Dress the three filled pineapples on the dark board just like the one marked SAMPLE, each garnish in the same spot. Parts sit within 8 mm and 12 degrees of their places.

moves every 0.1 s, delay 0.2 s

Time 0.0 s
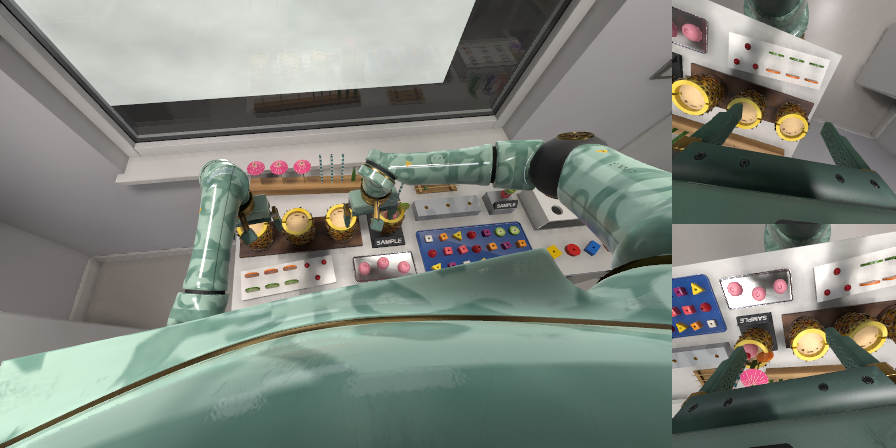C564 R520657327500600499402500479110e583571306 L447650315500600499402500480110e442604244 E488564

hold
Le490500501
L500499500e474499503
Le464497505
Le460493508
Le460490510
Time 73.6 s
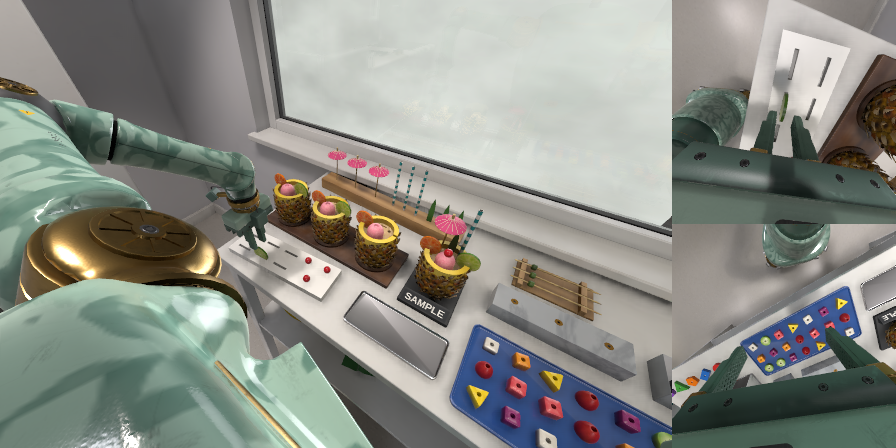C543 R586581241499600500437500578110e614526174 L446625361500600500551500586021e402528322 E552542

L500516500
L500510499
L500505499
hold
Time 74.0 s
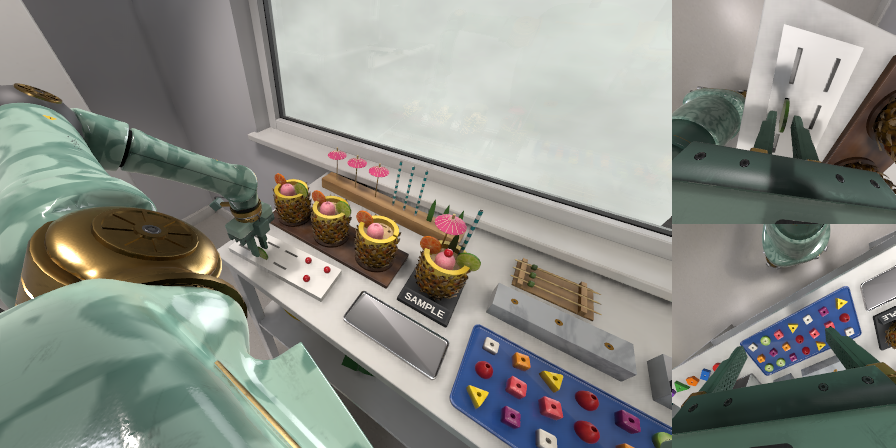C543 R586581241499600500437500578110e614526173 L446632360500600500551500586021e404530324 E552542

hold
L500499500500500500478
hold
hold
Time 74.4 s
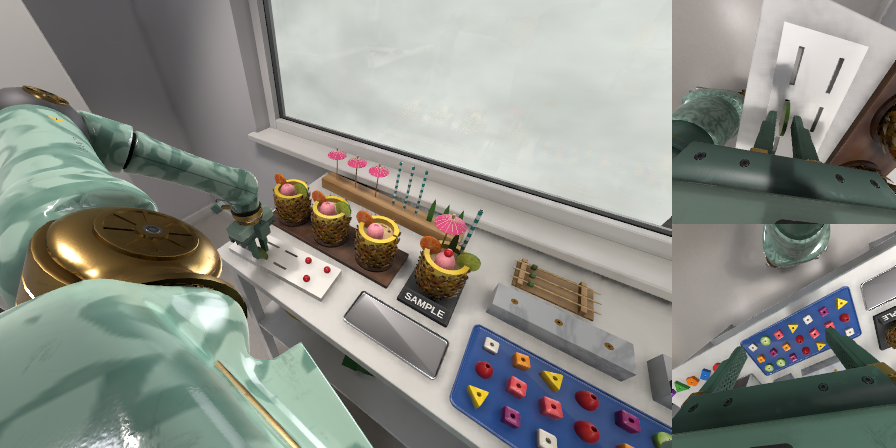C543 R586581241499600500437500578110e614526173 L446633360500600500551500586019e404531324 E552542

hold
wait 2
L500493500
L500483500
L500469499
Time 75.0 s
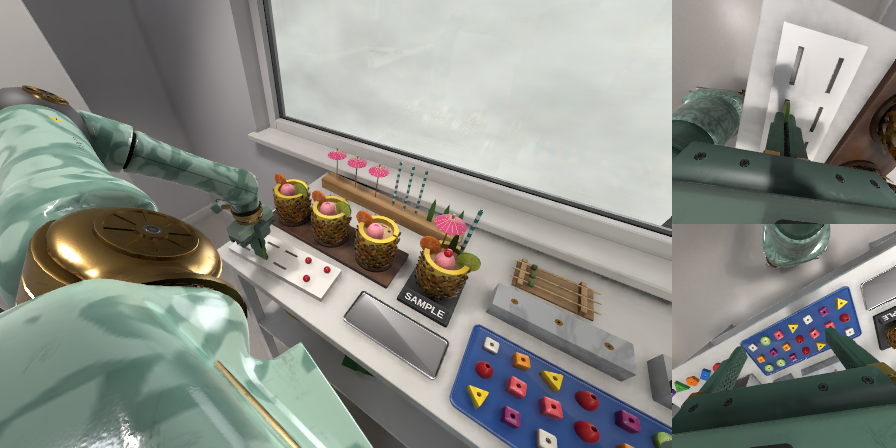C543 R586581241499600500437500578110e614526173 L446633360500600500551500586003e404530324 E552542

L504460498
L521465497e497497496
L539476496500501500500
L549482497500502500500
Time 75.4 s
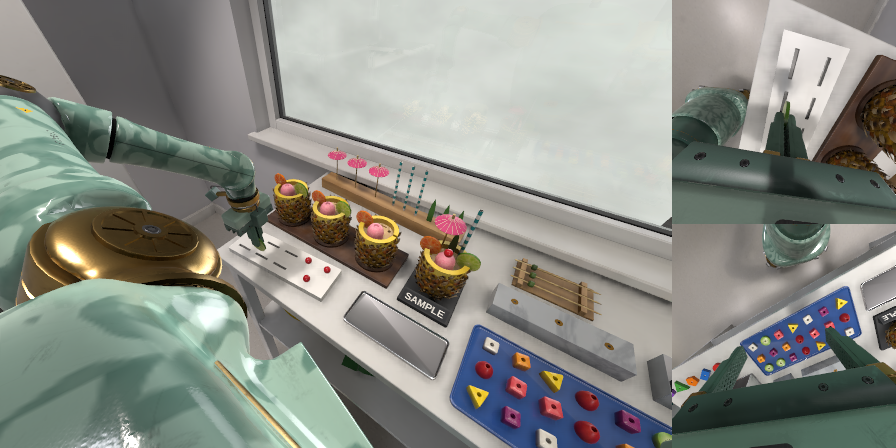C543 R586581241499600500437500578110e614526174 L448619360500600500551500586003e401526320 E552542

L550484496
L550484495499502500500
L550484495
L550484496500501500500
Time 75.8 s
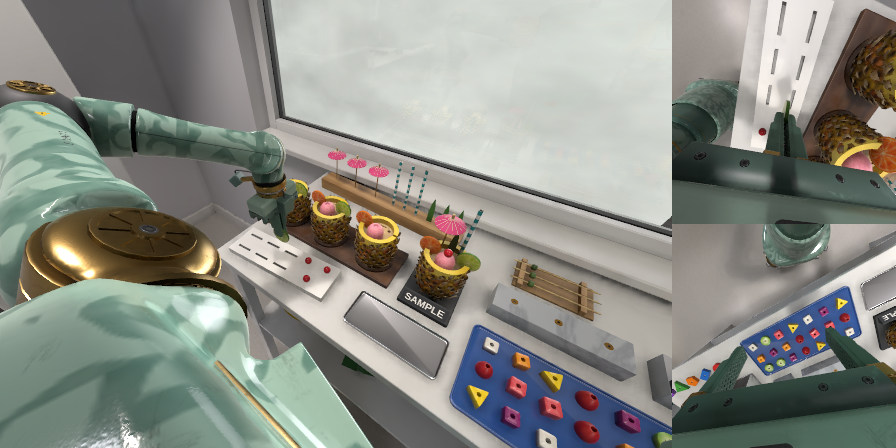C543 R586581241499600500437500578110e614526173 L468611359500600500553500585003e409533329 E552542

L549485496500501500500
L550484495500502499500
L550484495
L549484495500501500500
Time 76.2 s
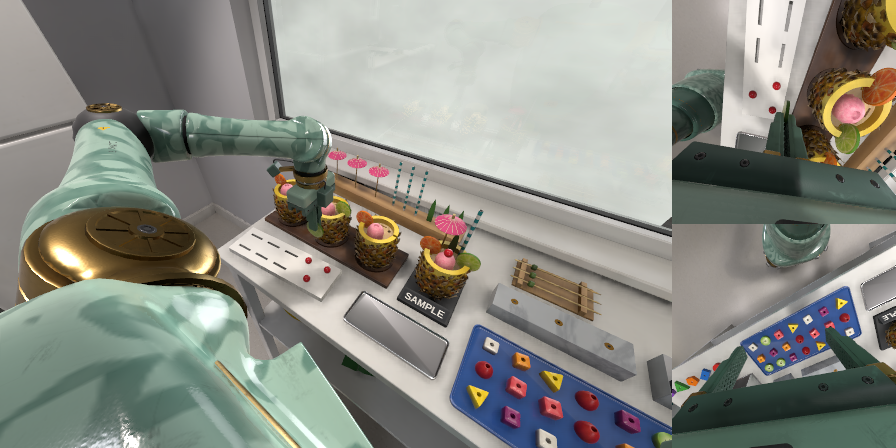C543 R586581241499600500437500578110e614526173 L490604357499600500555500584003e423543339 E552542

L549484496500502500500
L550484496e550505514
L549486495500501500500e548503510
L545495496500502500500e544505506
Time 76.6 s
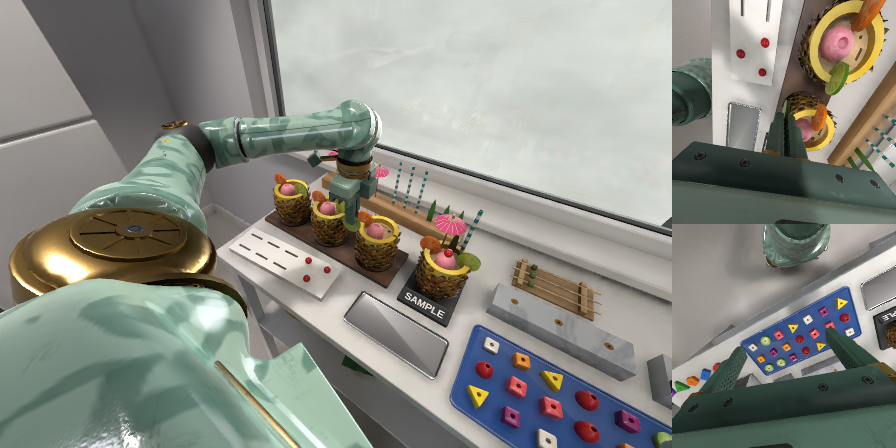C543 R586581241499600500437500578110e614526173 L512597356500600500557501582003e444549347 E552542

L538506496
L523513498501501499500
L508515500501501499500
L499510500
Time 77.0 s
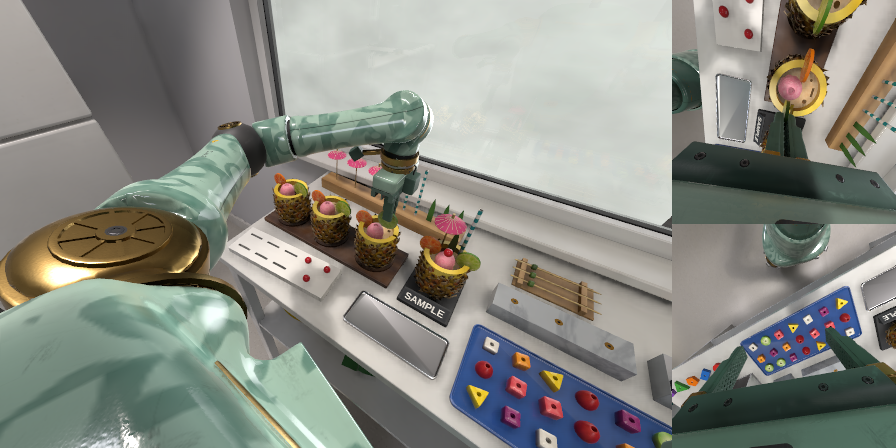C543 R586581241499600500437500578110e613526173 L530597354499600500558501581003e460552348 E552542

L498503500
hold
hold
L502503502
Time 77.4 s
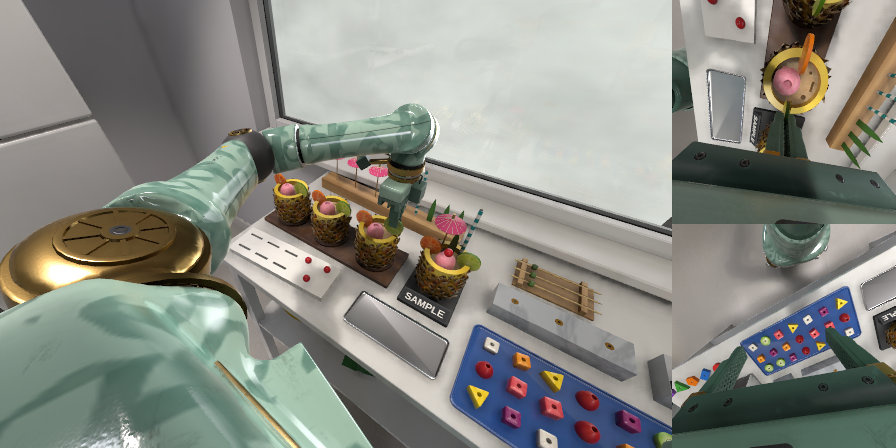C543 R586581241499600500437500578110e614526173 L531600354500600500559500581003e460553348 E552542

L505506505
L504509504500499500500
L502510502
L500506500
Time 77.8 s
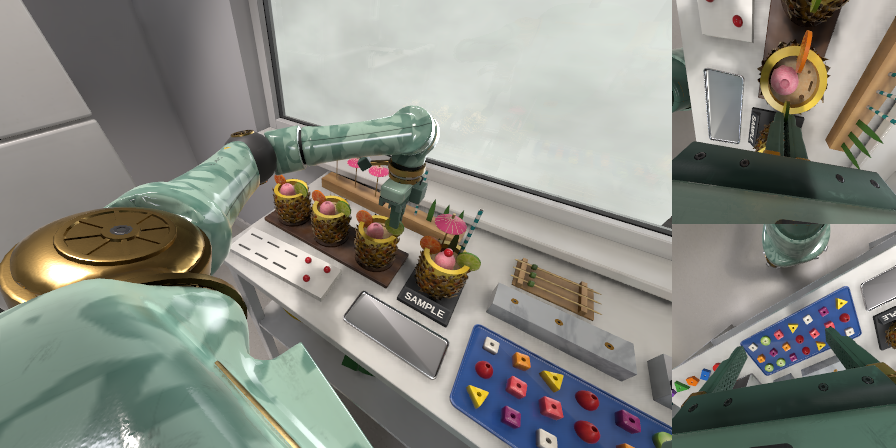C543 R586581241499600500437500578110e614526173 L532602355500600500559500581003e461554348 E552542

hold
hold
hold
L500504500
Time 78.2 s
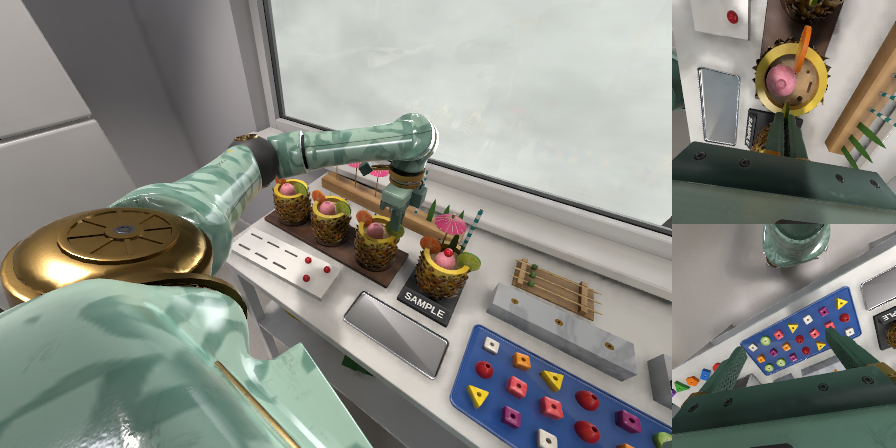C543 R586581241499600500437500578110e614526173 L533604356500600500558500581003e461555347 E552542

L500508500500500500512
L500506500
hold
hold
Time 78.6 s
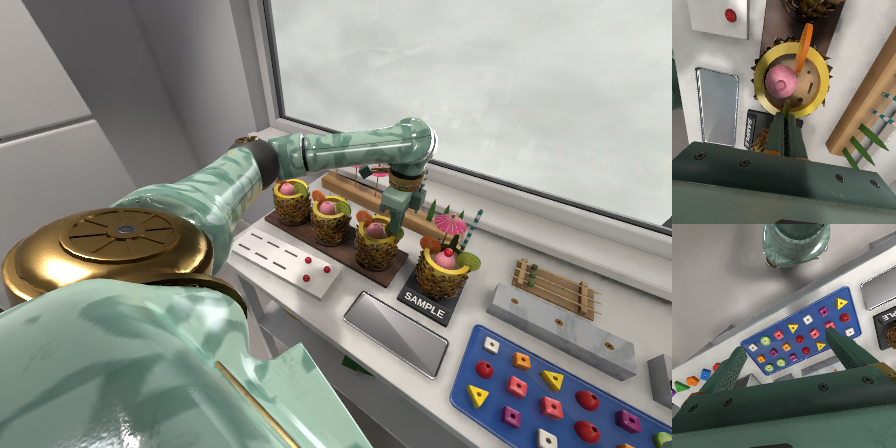C543 R586581241499600500437500578110e613526173 L533607356500600500558500581015e461556347 E552542

L499500499
hold
hold
hold
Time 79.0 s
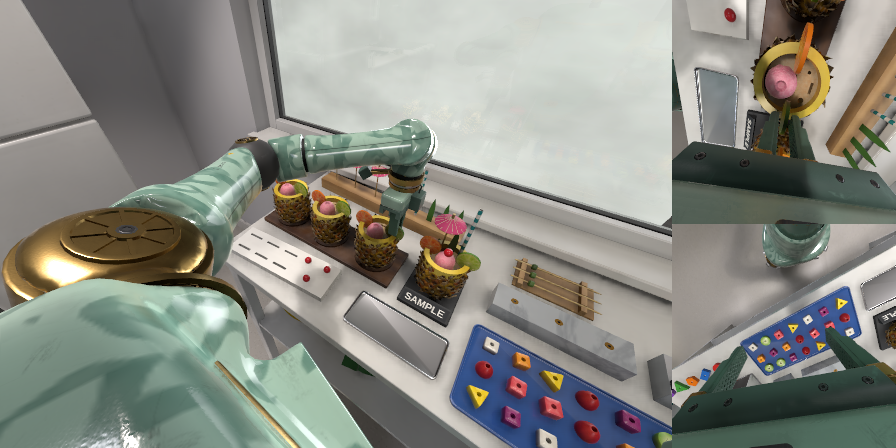C543 R586581241499600500437500578110e613526173 L533607356500600500558500581015e461556347 E552542

L500492500
L500482500
L499469499
L497460499500500500515
L487470499
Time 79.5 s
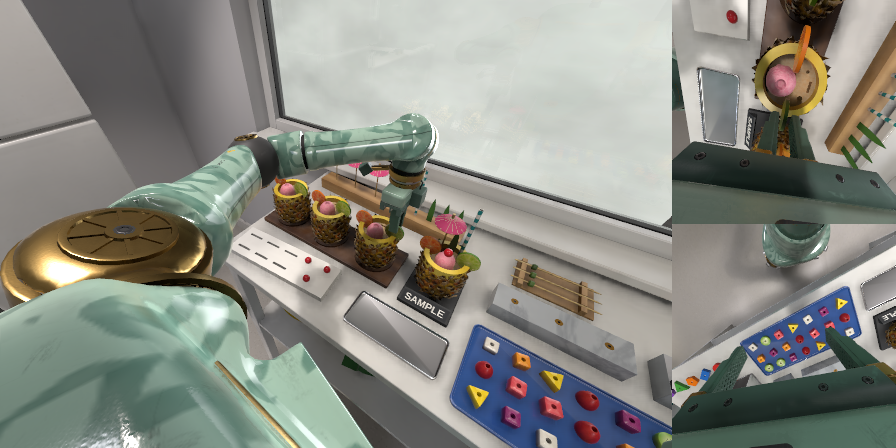C543 R586581241499600500437500578110e613526173 L533602356500600500558500581015e461553348 E552542

L475488500500499500500
L464508500
L458522500500498499500
L457530500501498499500
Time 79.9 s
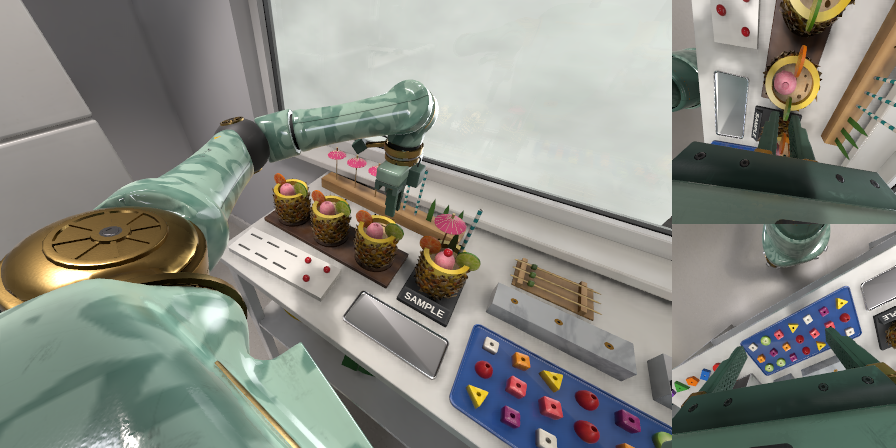C543 R586581241499600500437500578110e613526173 L525592356500600501558499582015e452549348 E552542

L458532500501498500500
L459532499501498500500
L460532500501498500500
L460533500500498500500
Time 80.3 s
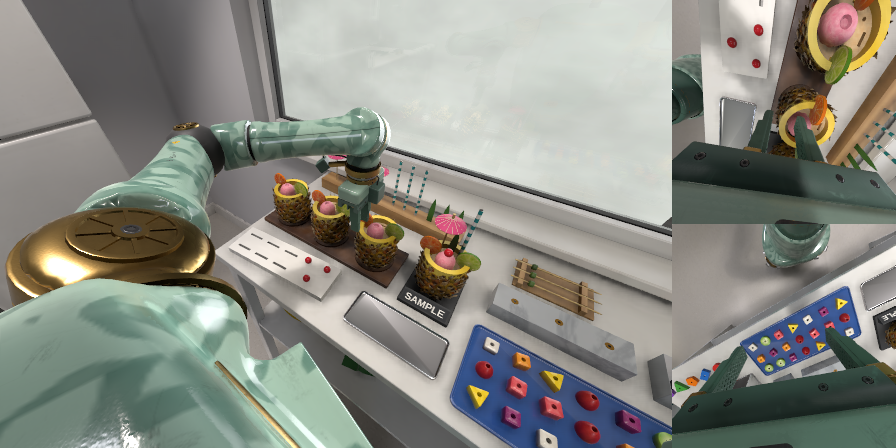C543 R586581241499600500437500578110e614526173 L507605356501600502555498583030e433549343 E552542

L460533500500498499500
L461531500501498499500
L464528500
L473521500500499500500
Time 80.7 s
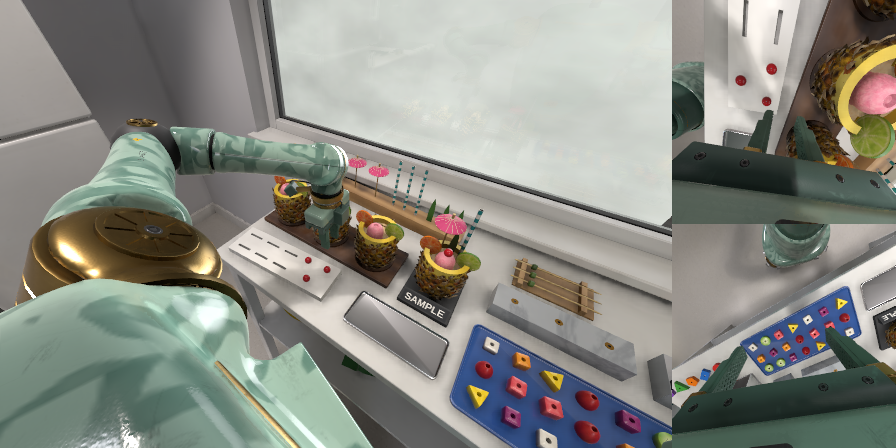C543 R586581241499600500437500578110e614526173 L489620355502600502553497585030e420543337 E552542

L483513500500499500500
L492506500
hold
hold
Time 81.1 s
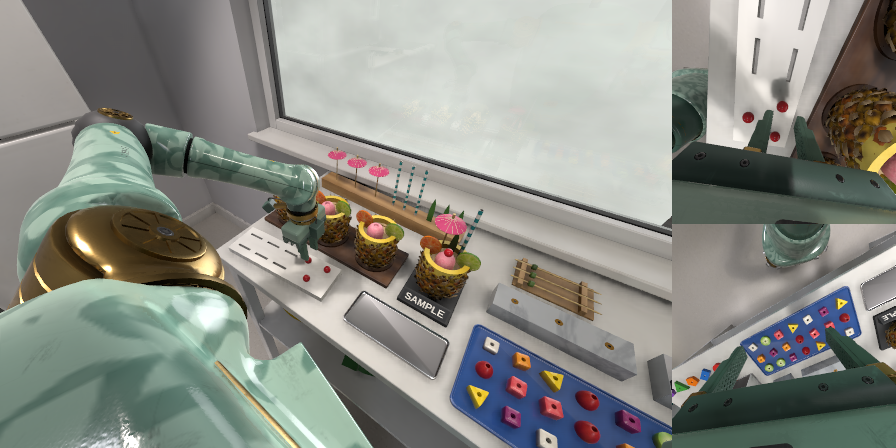C543 R586581241499600500437500578110e614526173 L479628355502600503551496586030e416540335 E552542

hold
L500507500
L499515500
L499518500
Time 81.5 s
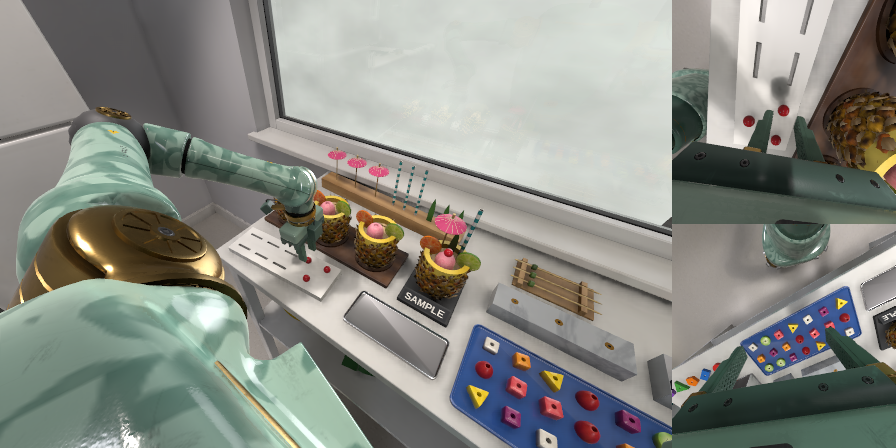C543 R586581241499600500437500578110e614526173 L479629355502600503551497586030e416541335 E552542

L500516500
L500510500
hold
hold
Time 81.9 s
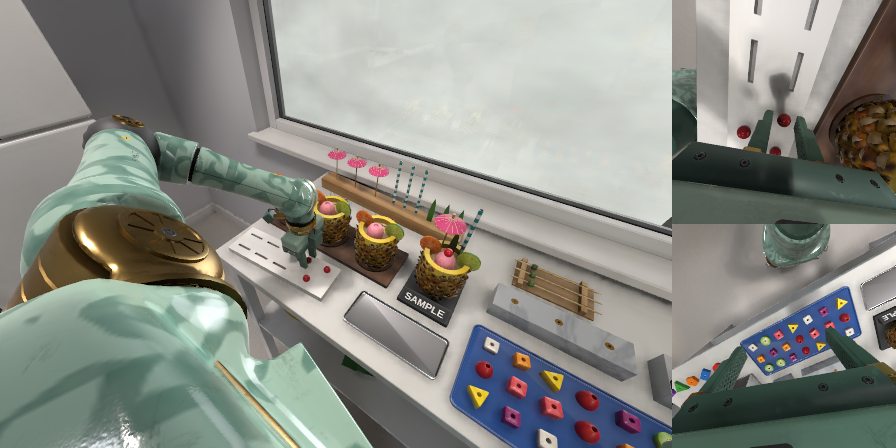C543 R586581241499600500437500578110e613526173 L479636355502600503551497586030e418544336 E552542

L500500499501500500484
hold
hold
hold
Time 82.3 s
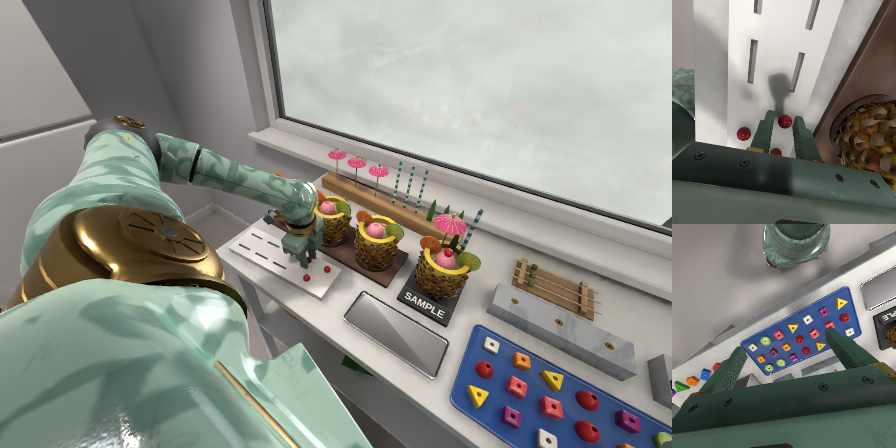C543 R586581241499600500437500578110e614526173 L479636355502600504551496586017e418544336 E552542

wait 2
L500491501
L499481502
L496468508
L493458516
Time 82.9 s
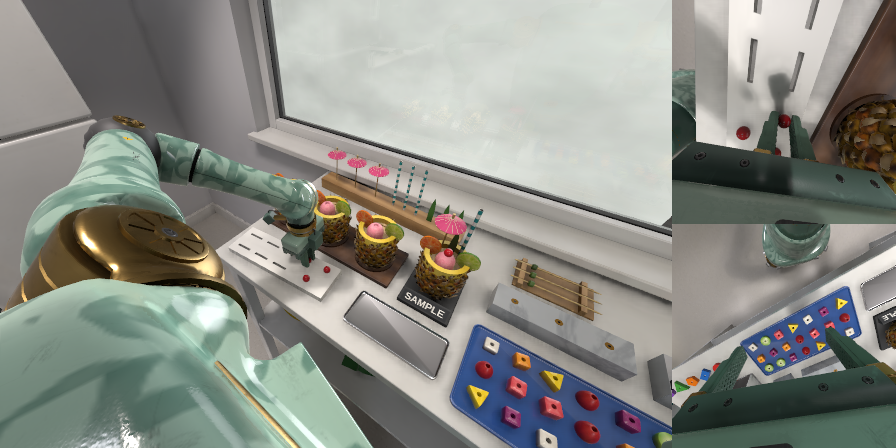C543 R586581241499600500437500578110e613526173 L479633356502600504551496586017e417542335 E552542

L489458526499501500500
L486463536500503500500
L485467541500503500500
L484469543500503500500
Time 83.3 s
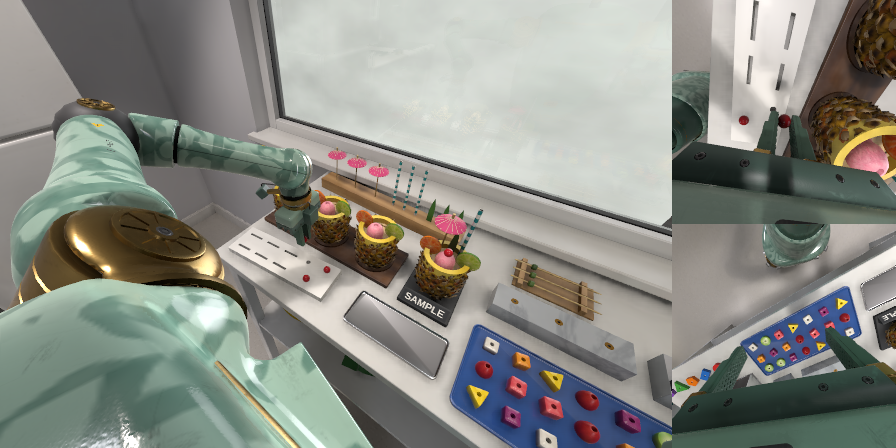C543 R586581241499600500437500578110e614526174 L475617365502600503552496585017e413535333 E552542

L483471545
L482475545500502501500
L483482546501503501500
L483489546
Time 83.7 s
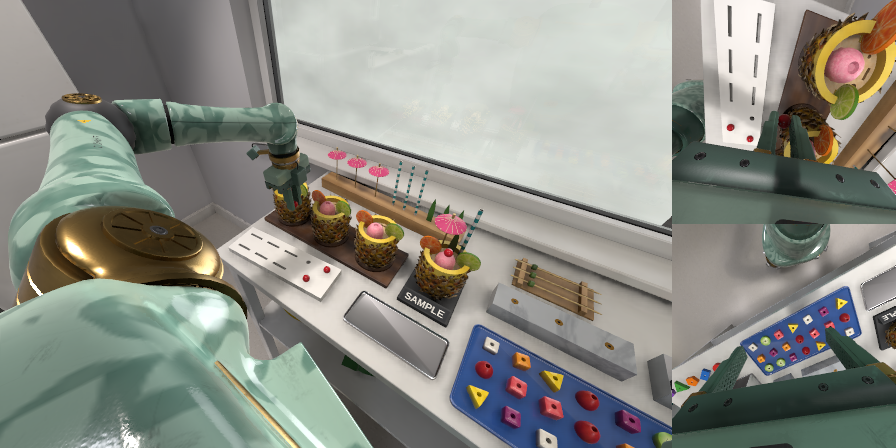C543 R586581241499600500437500578110e614526173 L468604384503600503556496583017e415537334 E552542

L487495535501501500500
L491499522
L496499511
hold
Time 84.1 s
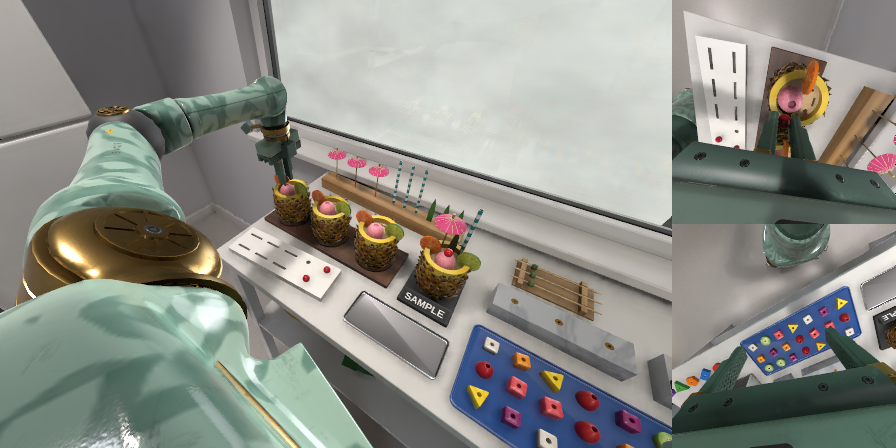C543 R586581241499600500437500578110e614526173 L462599401503600503558496581017e422542338 E552542

hold
hold
L499506500
L499511500
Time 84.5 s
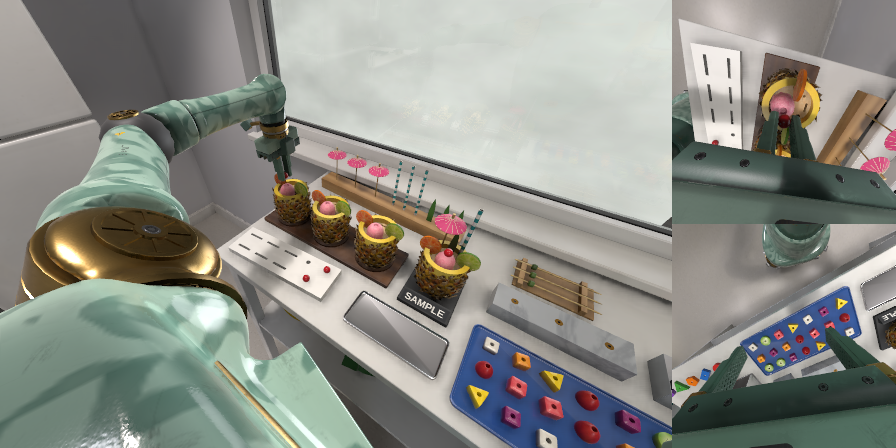C543 R586581241499600500437500578110e613526173 L461599403503600503558496581017e422542339 E552542

L500513499
L500512499500500500510
L500508499
hold
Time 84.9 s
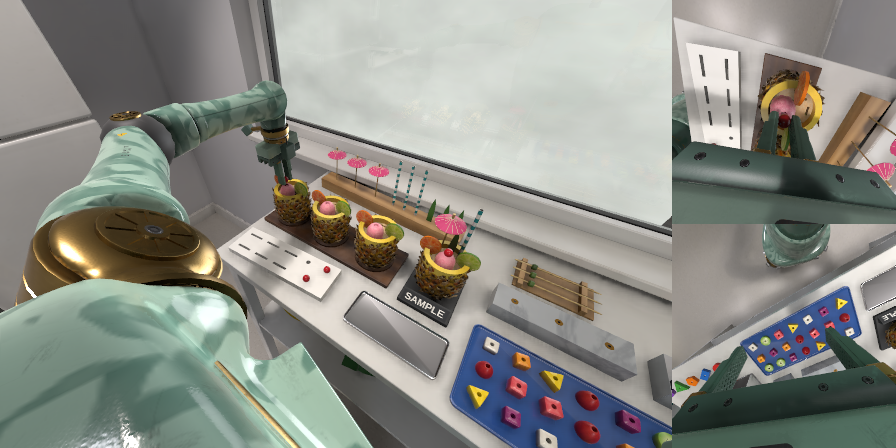C543 R586581241499600500437500578110e614526173 L461604402502600503558496581017e422543339 E552542

L500499500
hold
hold
hold
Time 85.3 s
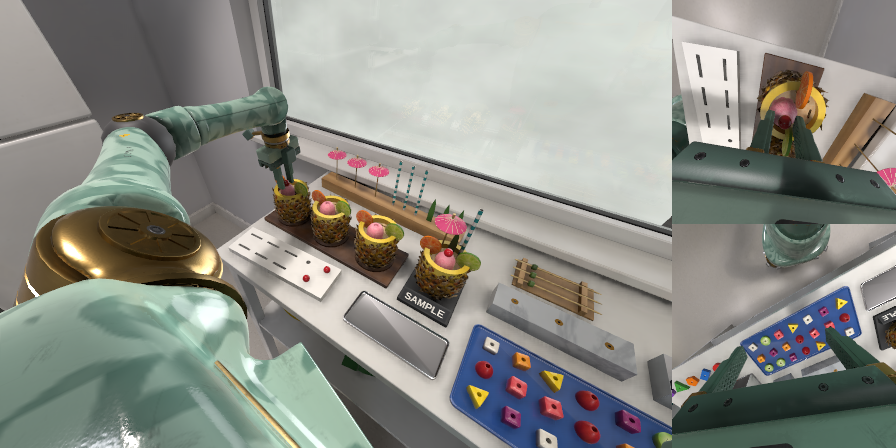C543 R586581241499600500437500578110e614526173 L461605402502600503558496581027e422544339 E552542

L500492500
L500483499500500500504
L501470497
L503463492
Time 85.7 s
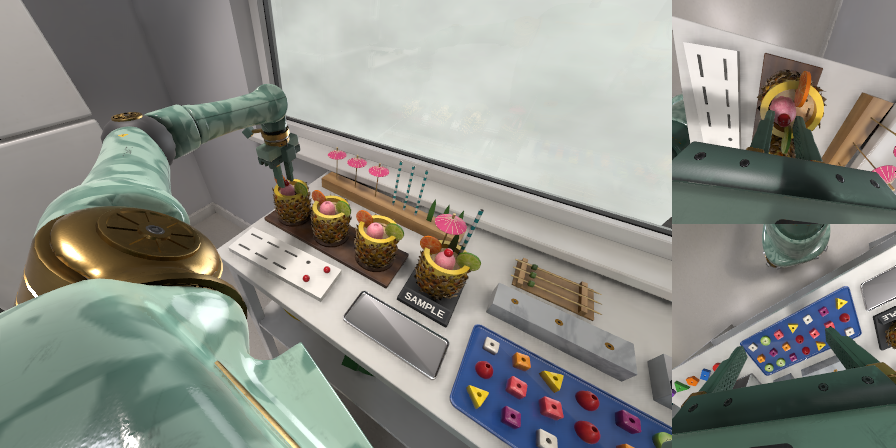C543 R586581241499600500437500578110e614526173 L461602402502600503558496581030e422543339 E552542

L512478478
L520501463500499500500
L524514455499498500500
L524517454499498500500
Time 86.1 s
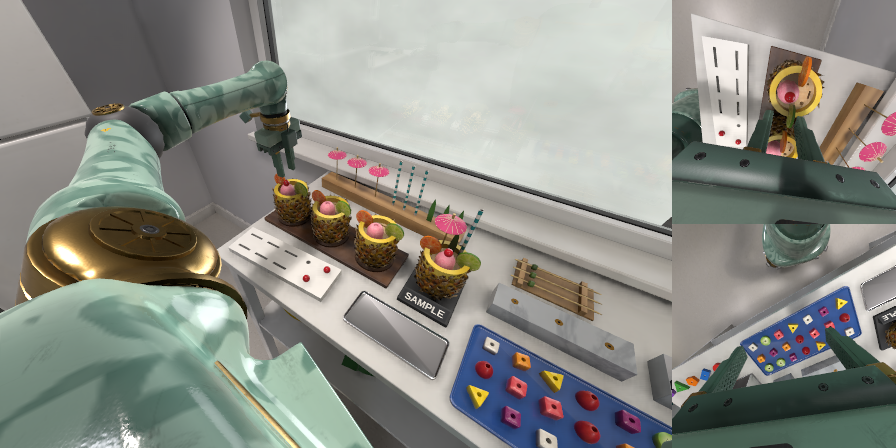C543 R586581241499600500437500578110e614526173 L466593394502600504558495582031e418539336 E552542

L524521456499498500500
L523525458
L522530460499498499500
L521533462499498499500
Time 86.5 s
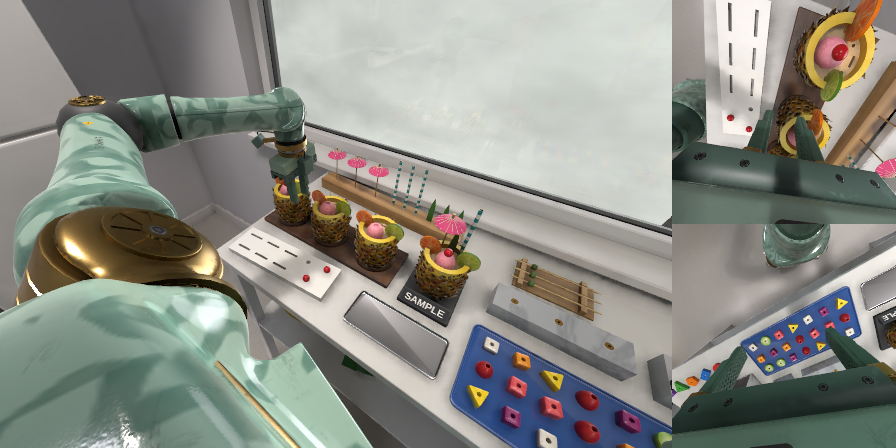C543 R586581241499600500437500578110e614526173 L476602375501600504555496583031e415536334 E552542

L520534464
L519535465499498500500
L519534465
L518530468500499499500
